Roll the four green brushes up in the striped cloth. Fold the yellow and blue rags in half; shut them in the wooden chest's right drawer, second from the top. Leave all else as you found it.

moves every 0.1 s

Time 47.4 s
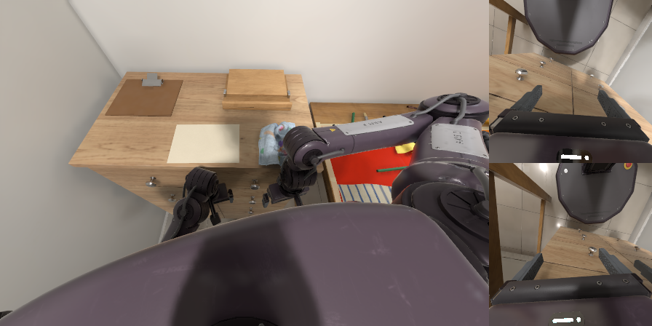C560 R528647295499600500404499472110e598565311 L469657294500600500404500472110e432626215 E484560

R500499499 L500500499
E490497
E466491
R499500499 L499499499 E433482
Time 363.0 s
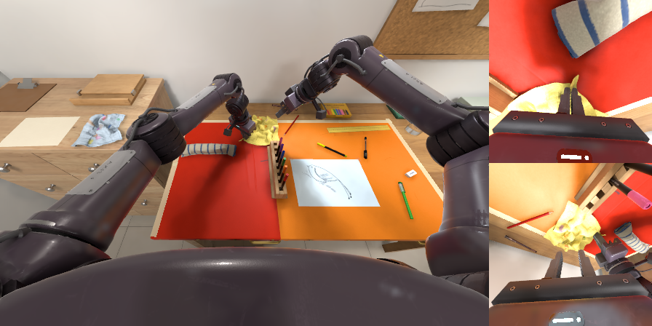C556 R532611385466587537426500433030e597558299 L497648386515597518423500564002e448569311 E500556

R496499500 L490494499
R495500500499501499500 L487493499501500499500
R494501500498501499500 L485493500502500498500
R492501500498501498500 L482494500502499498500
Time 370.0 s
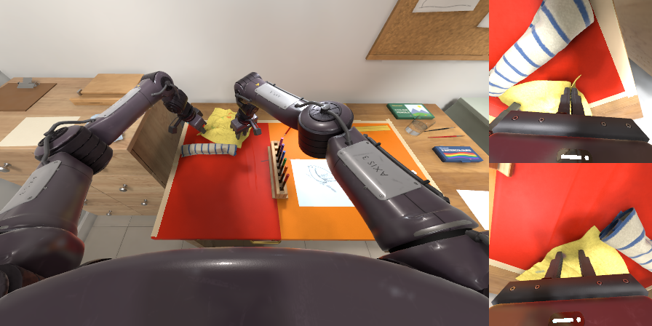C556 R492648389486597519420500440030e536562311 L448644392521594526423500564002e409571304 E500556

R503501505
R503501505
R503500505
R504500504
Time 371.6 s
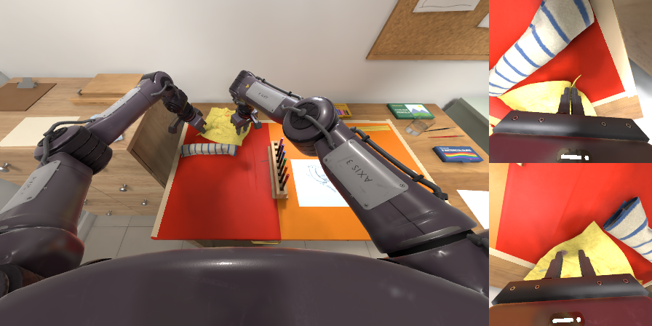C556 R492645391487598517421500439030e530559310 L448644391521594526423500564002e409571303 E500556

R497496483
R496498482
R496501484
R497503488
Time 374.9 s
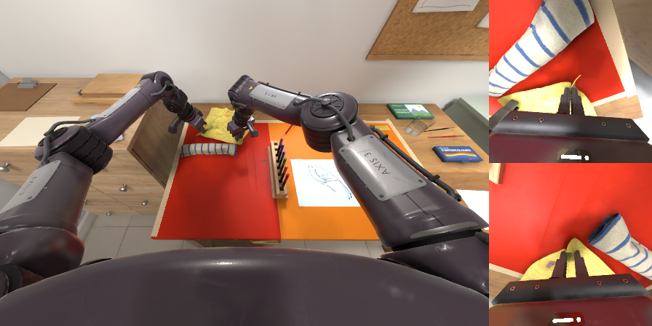C556 R489648385487598517421500439014e537558312 L448644392521594526423500564002e409571304 E500556

hold
hold
R502502497500500500494
hold
R502502497500500500497
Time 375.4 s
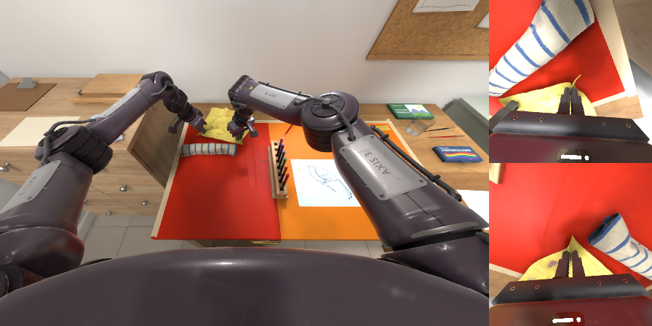C556 R489648385487598517421500439006e537558312 L448644392521594526423500564002e409571304 E500556

hold
hold
hold
R502503497500500500497
hold
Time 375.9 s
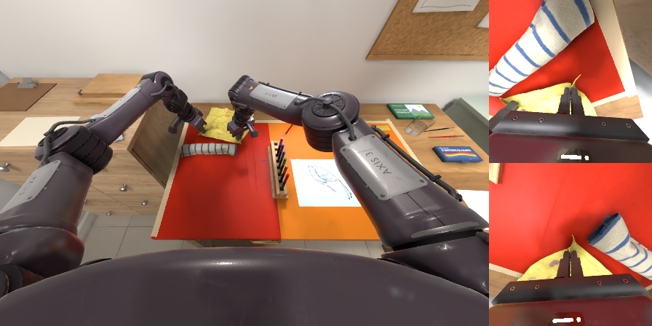C556 R489648385487598517421500439002e538558312 L448643392521594526423500564002e409571304 E500556

R502502497
hold
hold
R502503497
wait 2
R502501497 L500498499
R502498497e494500498 L500494499e504494502
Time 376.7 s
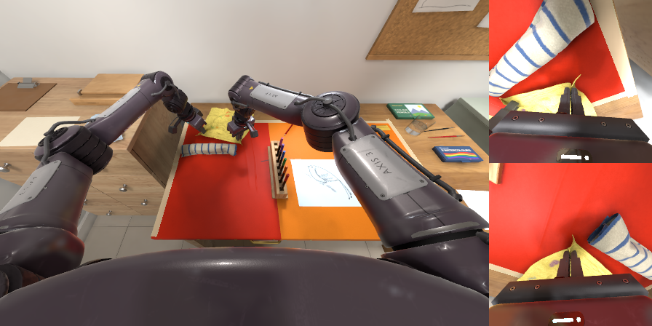C556 R489648384487598517421500439002e538558312 L448643392521594526423500564002e409571304 E500556

R502491498e493494498 L501488499e504488502
R502483498e494487498 L501483498e505483502
R503478497e495482499 L500478498e505480502
R503474497e496479499 L500474498e504477502
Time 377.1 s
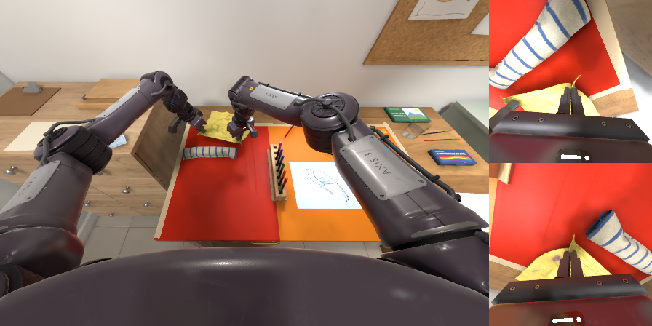C556 R489649384487598517421500439002e538558312 L448643392522594526423500564002e409571303 E500556

R502472497e496478499 L501473498e504476503
R502476497e495481499 L501475498e505477503
R502478497e494482499 L501477498e505478503
R502478497e494482499 L501478499e505479503
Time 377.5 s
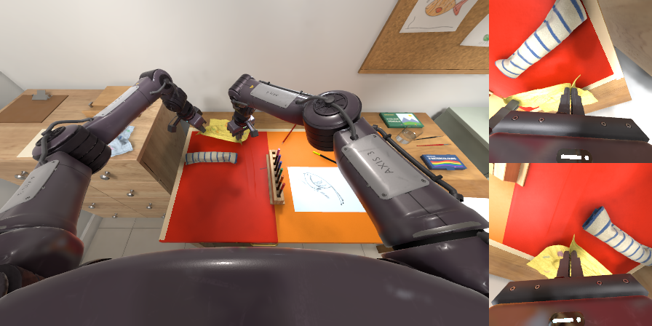C556 R489647384487598517421500439002e538557312 L448642391521594526423500564002e408571303 E500556

R502480497e494483499 L500479499e505480503
R502482497e493485498 L501481498e505481502
R502479498e494483498 L501479498e505479502
R502479497e494483499 L501479498e505479503
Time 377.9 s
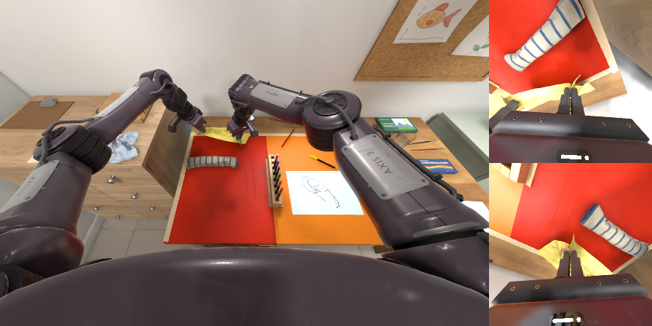C556 R489647384487598517421500439002e538557312 L448642391521594526423500564002e408571303 E500556

R502479497e494483499 L500479498e505480503
R502480497e494484499 L500479498e505480502
R502479497e494483499 L501478498e505479503
R503480497e494483498 L501480498e505479503
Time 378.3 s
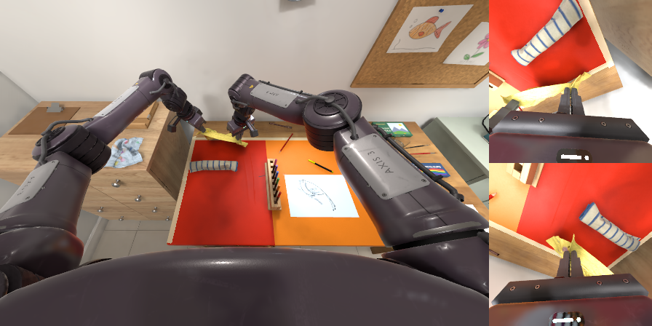C556 R489647384487598517421500439002e538557312 L448642391521594526423500564002e408571303 E500556

R503479497e493483498 L501479498e505479503
R502477497e493482498 L501477498e505478503
R502478497e493482498 L500478498e505478503
R502483497e492484498 L500482498e506480503
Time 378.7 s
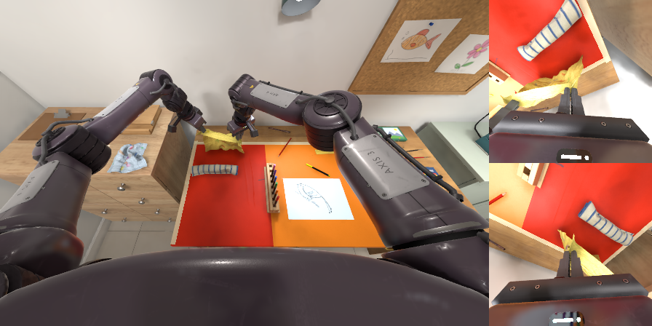C556 R489648384487598517421500439002e538558312 L448642391521594526423500564002e408571303 E500556

R502488497e492490498 L501488498e506485503
Re493497498 L501494499e506492503
hold
R502498498 L501498498
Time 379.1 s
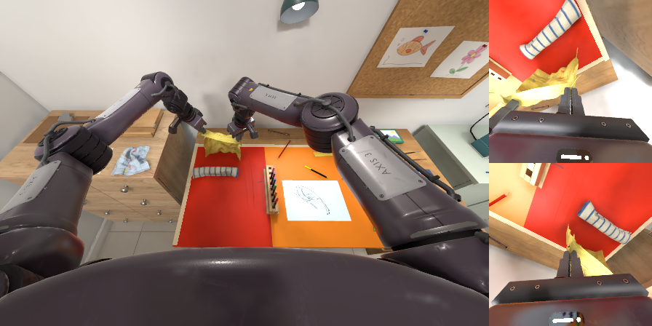C556 R489649384487598517421500439002e538558312 L448644391521594526423500564002e409571303 E500556

hold
hold
hold
hold
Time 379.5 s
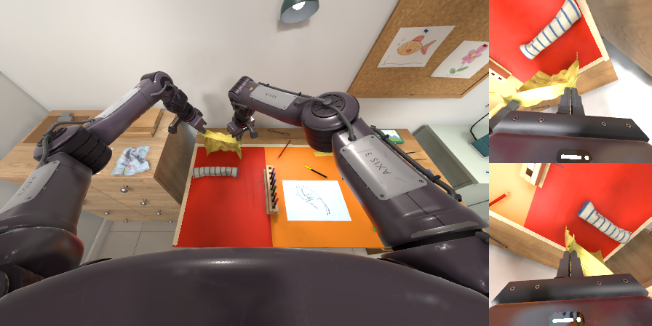C556 R489649384487598517421500439002e538558312 L448644391521594526423500564002e408571303 E500556

hold
hold
hold
hold
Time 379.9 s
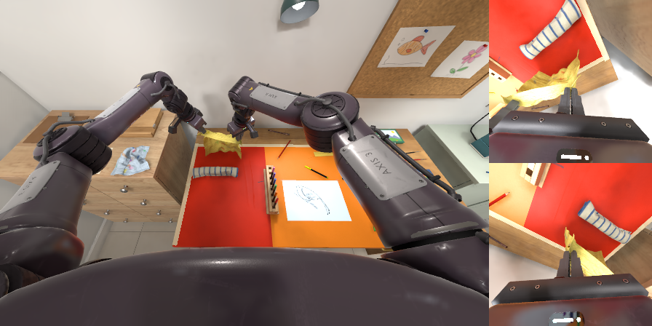C556 R489649384487598517421500439002e538558311 L448644391521594526423500564002e408571303 E500556

hold
hold
R503495495501499501500 L500496495
R502490494502497502500 L500493490
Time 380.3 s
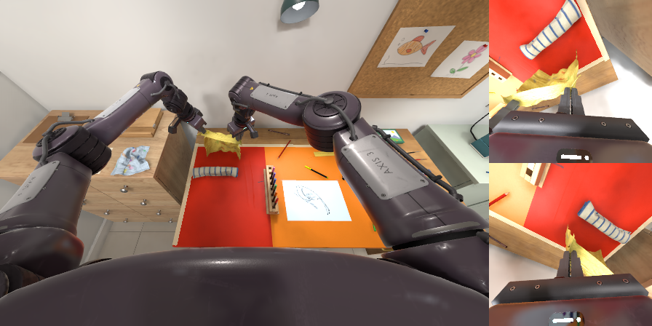C556 R489648384486597517421500439002e540557312 L448643391521594526423500564002e408571303 E500556

R502485493503496503500 L501490485
R501482490504495503500 L500489481
R501479486504494504500 L499488476500501499500
R500480482504494504500 L499488472
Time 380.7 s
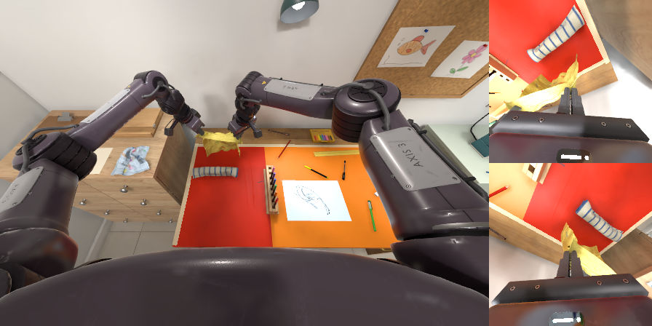C556 R489641380480596522426500433002e553552313 L447639383522594527423500564002e400572298 E500556

R500484478503495503500 L499490470
R500488475502496502500 L500493470
R500493472 L500496469e482494486
R500497469 L500497468e482492486
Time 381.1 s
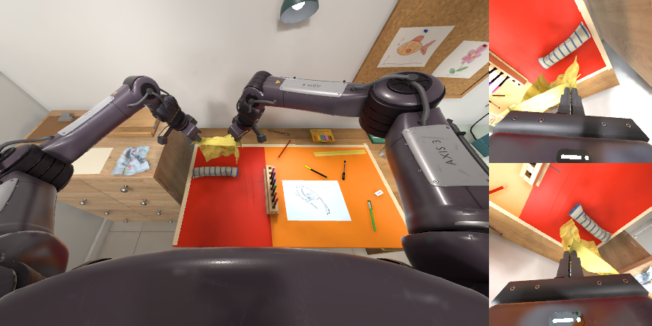C556 R488636370476594524430500429002e565549313 L447636370522594527423500564002e390572291 E500556

R500498468500500500500 L499498468e484496485
R500499468 L500499467
R500499468e508497498 L500498468
R500499468 L500498469
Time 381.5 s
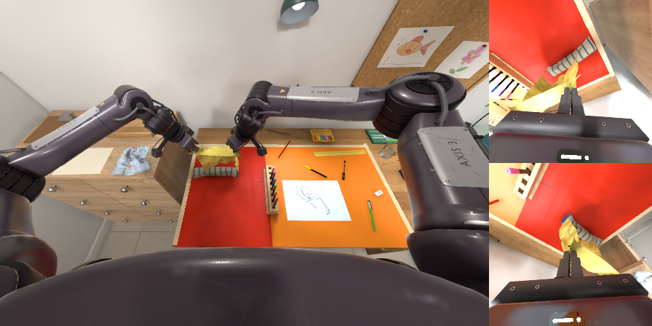C556 R488636356476594524430500429002e571548312 L447636356522594526423500564002e383571283 E500556

R501498469 L500499469
R501500468 L500500468
R501502468 L500501468
R500503469e500499500 L500503469499500501500
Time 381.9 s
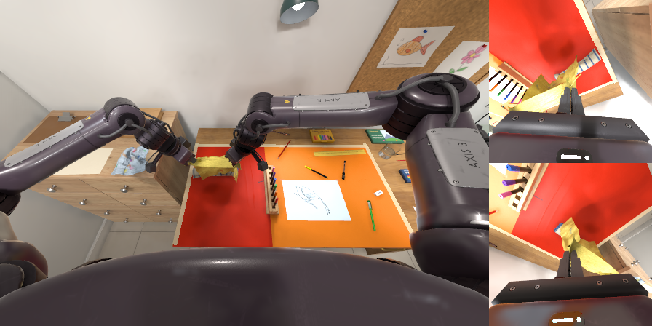C556 R488636343475594524429500429002e574549311 L446636343522594527423500564002e377570274 E500556

R500504469499500499500e499499500 L500504469
R501505469 L500506469
R501506469 L501506469499500501500
R502507469499500499500 L501506469
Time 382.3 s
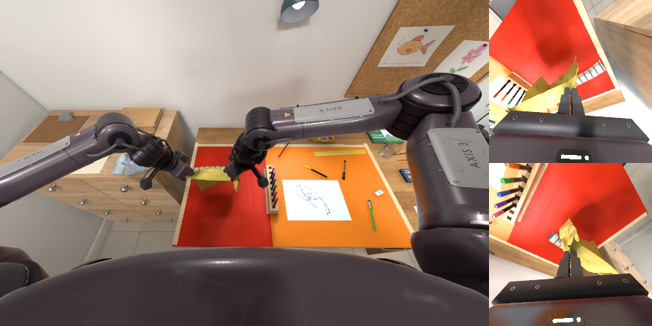C556 R488638329476594524429500429002e575549311 L446638330521594525423500564002e373568267 E500556

R502508469 L501507469
R501507470 L501507470499500501500
R501506473499500499500 L501506474
R501505478e494502503 L500505478
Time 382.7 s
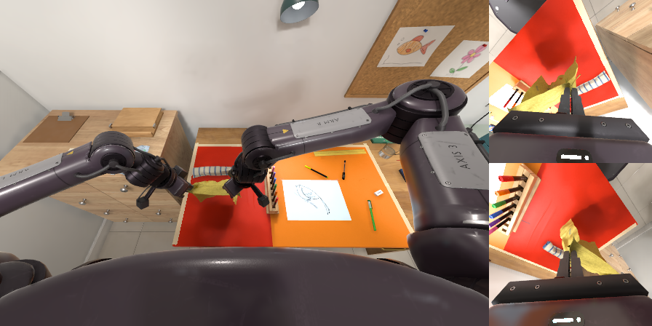C556 R488641317477595522429500429002e573552312 L446641317520595525423500564002e370567261 E500556

R501504483e495500502 L500503483
R501502488 L501502488
R501500494 L501501493
R501499498
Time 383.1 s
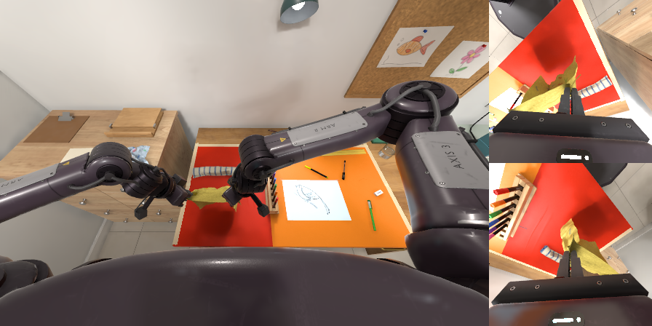C556 R488643312478595522429500429002e571552312 L446643312520595525423500564002e369566258 E500556

hold
hold
hold
hold
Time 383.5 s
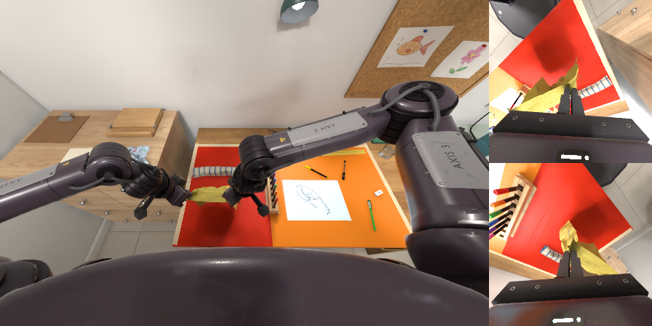C556 R488643312478595522429500429002e571552312 L446643312520595524423500564002e369566258 E500556

R501500499 L501499500
R501500500
hold
R501499499
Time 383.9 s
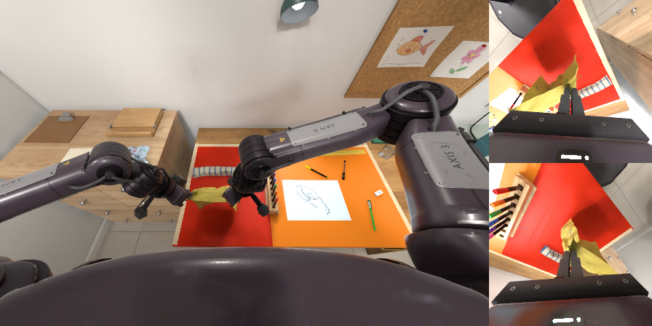C556 R488643312478595522429500429002e571552312 L446643312520595524423500564002e369566258 E500556

hold
hold
hold
hold
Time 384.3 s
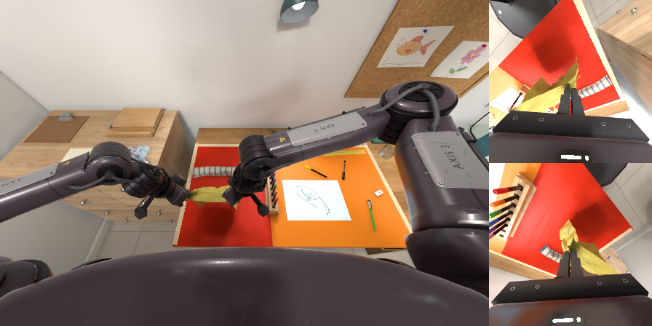C556 R488643312478595522429500429002e571552312 L446643312520595524423500564002e369566258 E500556

hold
hold
hold
hold
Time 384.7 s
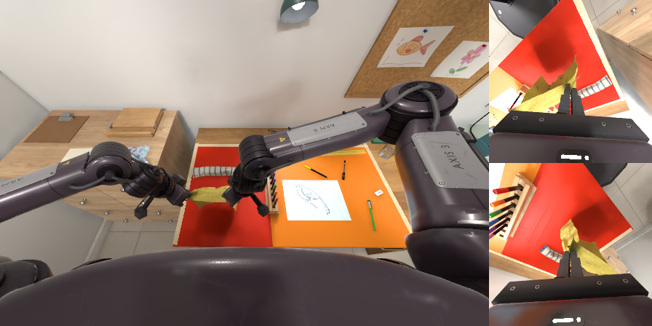C556 R488643312478595522429500429002e571552312 L446643312520595524423500564002e369566258 E500556

hold
hold
hold
hold
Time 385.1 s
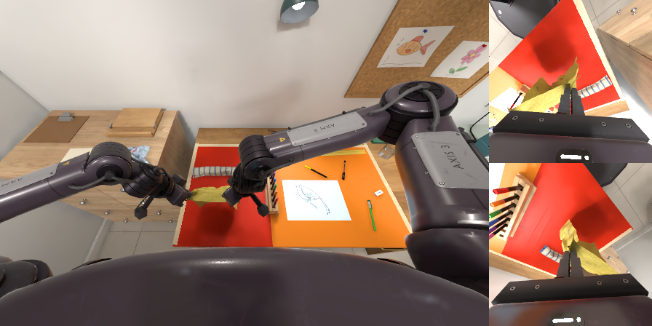C556 R488643312478595522429500429002e571552312 L446643312520595524423500564002e369566258 E500556

hold
hold
hold
hold
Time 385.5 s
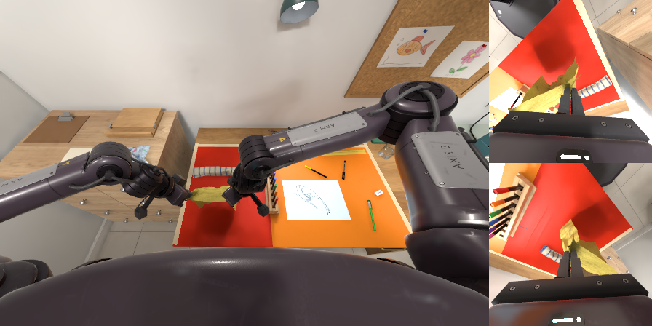C556 R488643312478595522429500429002e571552312 L446643312520595524423500564002e369566258 E500556

hold
hold
hold
hold
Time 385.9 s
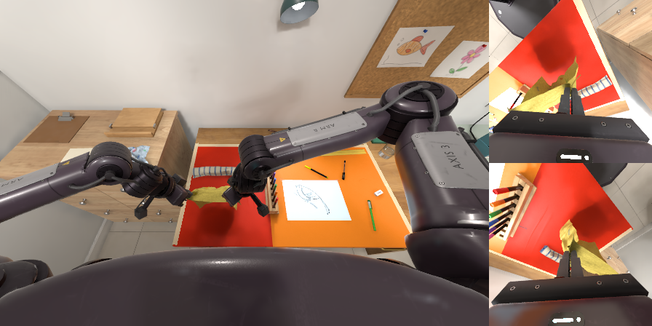C556 R488643312478595522429500429002e571552312 L446643312520595524423500564002e369566258 E500556

hold
hold
R501500496 L501500496
R501501492 L501500492
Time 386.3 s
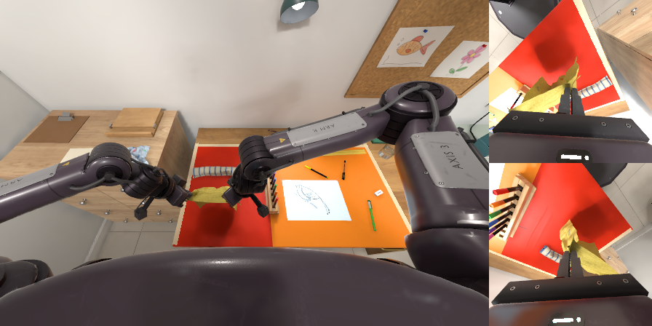C556 R488643311478595522429500429002e571552312 L446643311520595524423500564002e369566258 E500556

R501502488 L500499488
R501502486 L500499485499501501500
R501502482 L501500481
R501504480500499499500 L501500479
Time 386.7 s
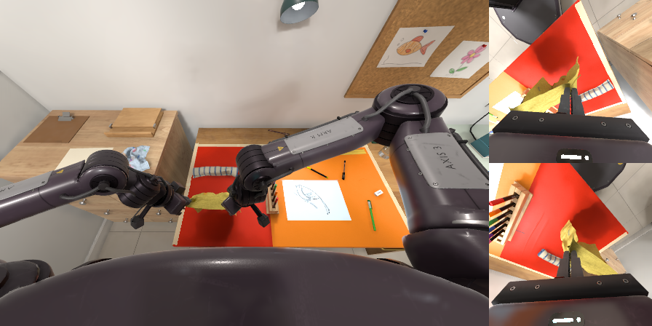C556 R487644305478595522429500429002e569554312 L446643304520595523424500565002e368564255 E500556

R501505482 L501501482
R501506486 L501503486
R501508492 L501505491
R501509497 L501507497499500501500
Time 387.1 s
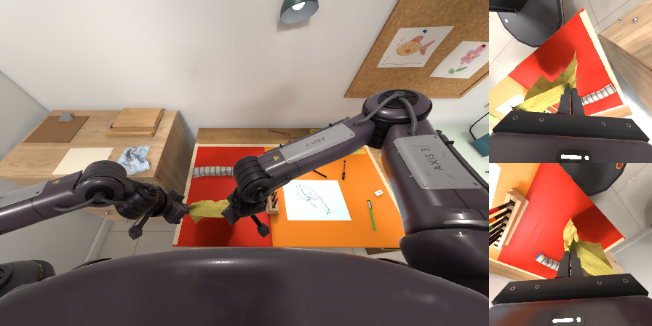C556 R487648300478595522430500429002e566557313 L446645300520595523424500564002e368563252 E500556

R501510503e500502500 L500509503
R501511507499500499500 L500510507
R501511509 L501511509
R501511510 L501511511499500501500
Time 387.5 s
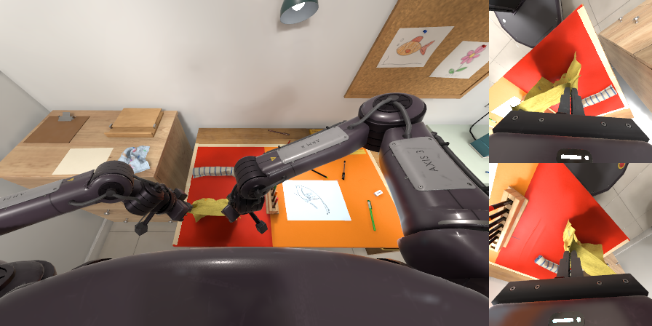C556 R487653303479596521430500429002e566559313 L446650303519596522424500564002e369566254 E500556

R502511511 L501511512
R502511511500500500500 L501511513
R501511512499500499500 L501512513
R501511512 L500512513500500501500
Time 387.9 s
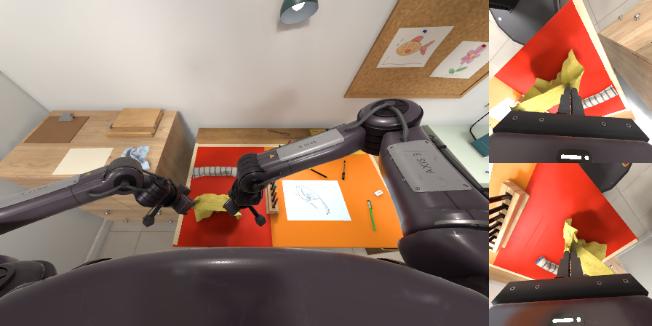C556 R487658309480596520430500429002e567561312 L446656309518596521424500564002e370570258 E500556

R501511512 L500511513
R501511512 L501511513499500501500
R501511512 L501512513
R501510512500500499500 L501512514
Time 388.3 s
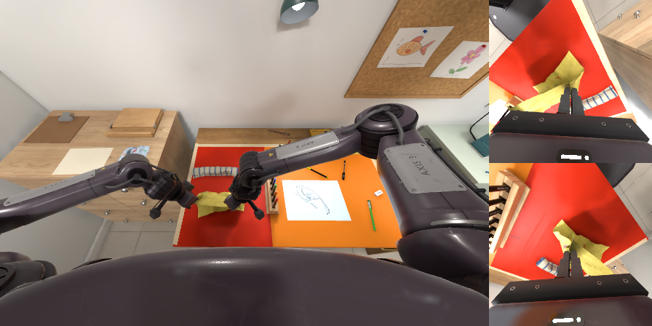C556 R487664315481596520430500429002e567564312 L446661316517596520424500564002e373575263 E500556

R501510512499500499500e496501501 L500512513
R501511512 L500511513500500501500
R501510513 L500511514
R501510512 L501511514
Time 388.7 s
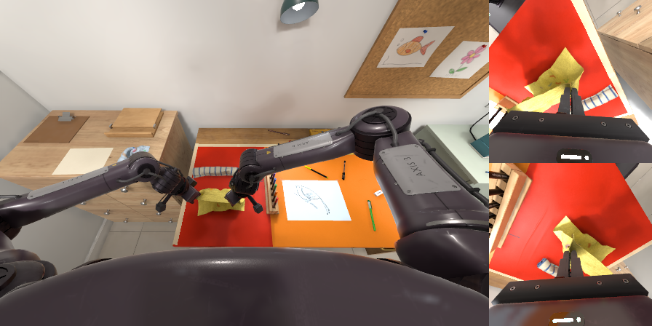C556 R487669321481596519429500429002e566565312 L446667323517597520424500564002e376578266 E500556

R502509513500500499500 L501510514499500501500
R501509514 L501510514
R501509514 L501510515
R501508514499499500500 L501509516
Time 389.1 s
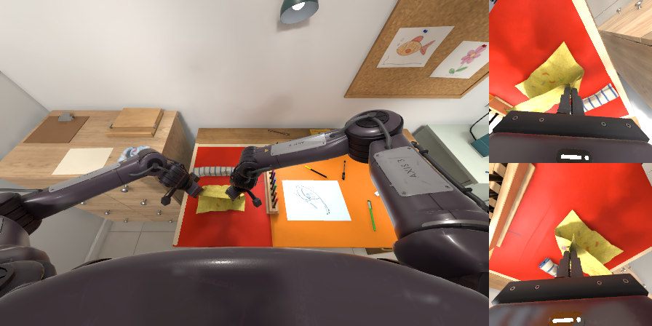C556 R487673327482597518430500429002e564567312 L446672329516597519424500564002e379582271 E500556

R501508514 L500508516
R501508514e491501501 L500509516500500501500
R501508514500500499500e491501501 L501509515
R501507515 L501509515
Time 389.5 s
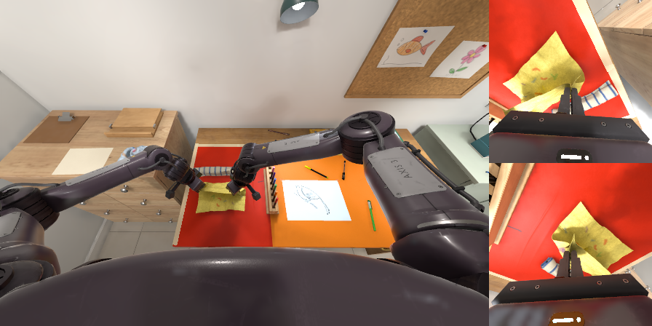C556 R487677334483597517430500429002e561568312 L446676337515597518424500565002e383585275 E500556

R501508515 L501509515499500500500
R501508515500500500500 L501509515
R501508514 L500509516500500501500
R502507514500500499500 L500508515e513502514
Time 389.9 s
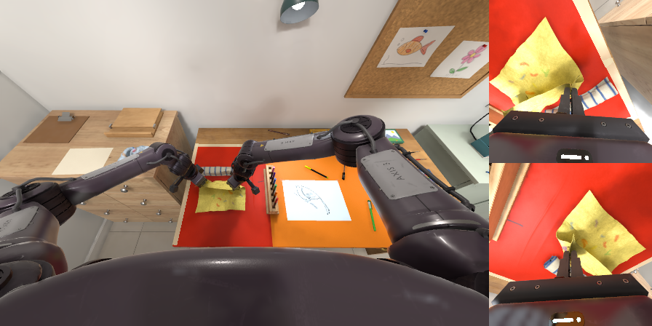C556 R487681341483597517430500429002e559571311 L446681344515597517424500565002e388588279 E500556

R502507512 L501507513500500501500
R501505509 L500506510
R501504506500500500500 L500504507
R501502505 L501502505
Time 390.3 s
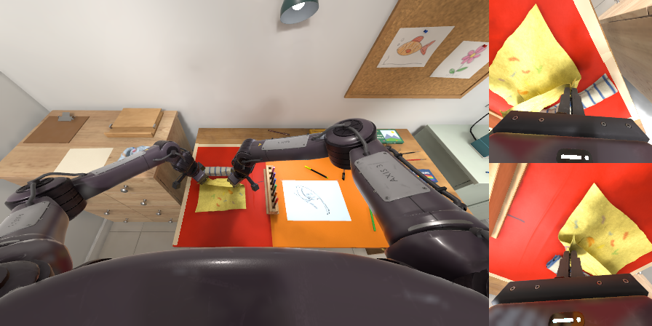C556 R487684345484597516430500429002e556573311 L446684349514598517424500565002e392588283 E500556

hold
R501499500500500500500 L501499500
hold
hold
R501499498 L501499497
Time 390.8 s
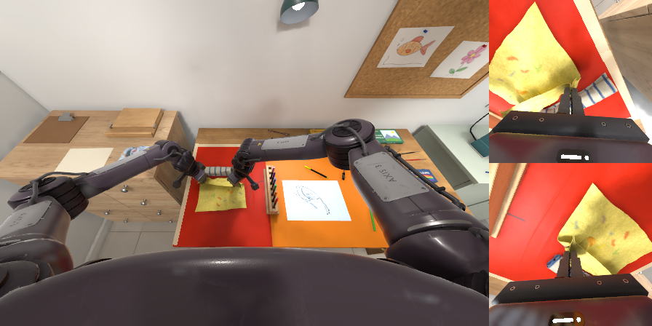C556 R487684346484597516430500429002e555573311 L446684349514598517424500565002e392589283 E500556

R501499497500499500500 L501498495500499500500
R502499495 L501497492500498500500
R502498494499498500500 L501497490499498501500
R501498493499498499500 L501497488499498501500
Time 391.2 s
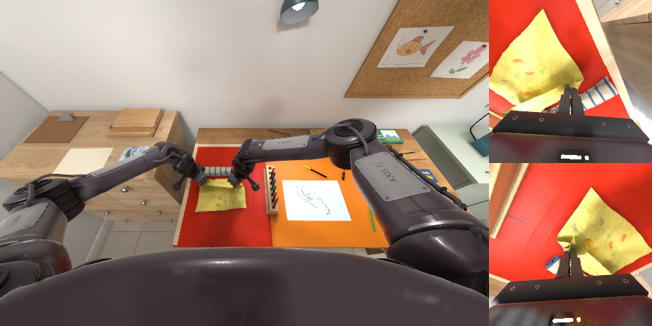C556 R487684344484598515431500427002e556573311 L447683346513598517422500562002e391589282 E500556

R501498493500498499500 L502496487500498500500
R501498492500498500500 L502496486500497500500
R502499492499498500500 L502497485
R502500491500498500500e498497501 L502499485499498501500
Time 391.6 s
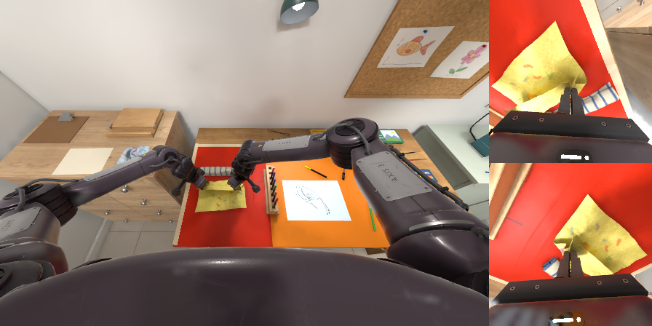C556 R488684341484598514433500425002e557572311 L447682340513598517420500560002e388588279 E500556

R501500490500498500500e498498501 L502500486
R501501490 L502501486500499500500
R502503489 L502502486
R502503489 L502503486
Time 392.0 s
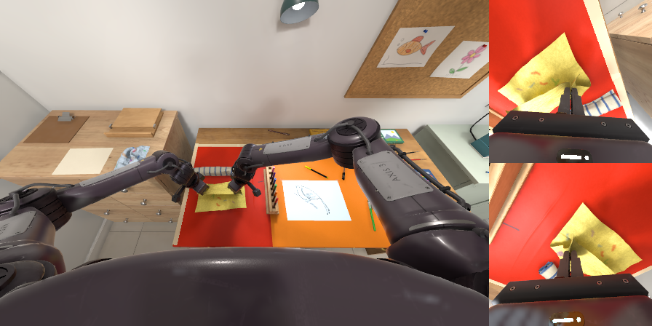C556 R488684337484598514434500424002e557572311 L448683334512598517419500558002e387588276 E500556

R501503489 L502504486
R501504490 L501504487
R502504490 L502504487
R502505490 L502506487
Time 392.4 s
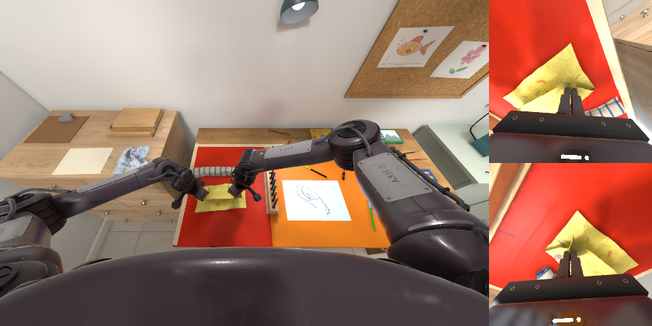C556 R488686333484598514435500424002e558573311 L448686329512598516419500558002e385589274 E500556

R502506490 L501507488
R502506490 L501507489
R501507491 L502508489
R501508492 L502508489
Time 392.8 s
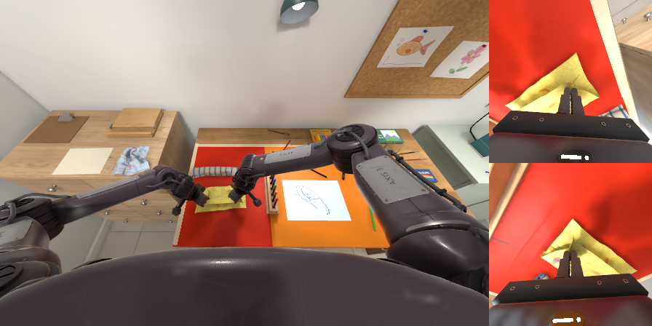C556 R488690329484598513434500424002e559576310 L449689324512598517419500559002e384590271 E500556

R501508492 L501508490
R501507493 L501508491
R501505495 L501507494
R501504497e495501500 L501505496
